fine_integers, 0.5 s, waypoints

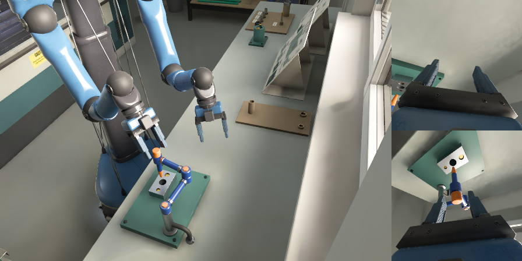R 641 -133 204, 49 7 -87, -15 99 0, 54. L 618 120 88, 34 -7 -94, 57 80 15, 82. Base. Camera 1277 -403 886, -61 41 -67, 60 79 -6
64073,-13253,20376,-2017,26127,482,5356,61835,12005,8798,8848,26512,626,8183,0,0,0

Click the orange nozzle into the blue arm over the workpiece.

59138,-14046,24527,-1757,24237,612,5356,61823,12002,8802,8848,26511,626,8183,1,-4,-2
